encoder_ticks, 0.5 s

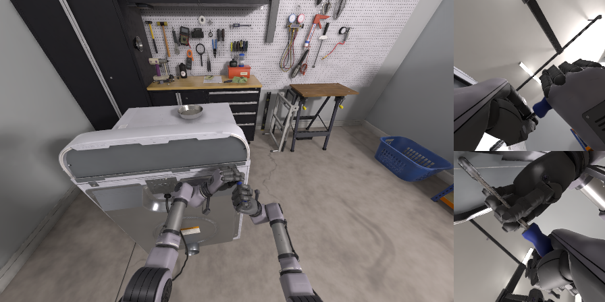R joints 35 -3 55 150 -95 87, 557 -70 969, -9 -18 98, -4 98 18, 0, tips 20 63 109, 22 41 65, 5 38 66, -11 34 60, -27 35 54. L joints 46 -5 47 122 -77 -95, 638 -56 903, 18 -98 -3, 0 3 -100, 0, tips 14 -47 122, 21 -51 125, 5 -46 124, -11 -48 122, -30 -55 109. Torso joints 262. Base. Head 0 40. Camera 243 0 1385, 76 0 -64, 0 -100 0
2441,2013,2679,3760,968,3038,0,20,63,109,22,41,65,5,38,66,-11,34,60,-27,35,54,2577,1997,2580,3438,1168,966,0,14,-47,122,21,-51,125,5,-46,124,-11,-48,122,-30,-55,109,262,0,0,2048,2049,2503

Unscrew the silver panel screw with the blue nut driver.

2470,2065,2974,3207,944,3259,0,26,83,90,21,43,63,5,41,64,-12,38,59,-27,37,55,2582,2007,2577,3445,1167,968,0,21,-82,99,19,-28,112,5,-38,118,-11,-41,119,-30,-54,109,263,0,0,2048,2049,2503
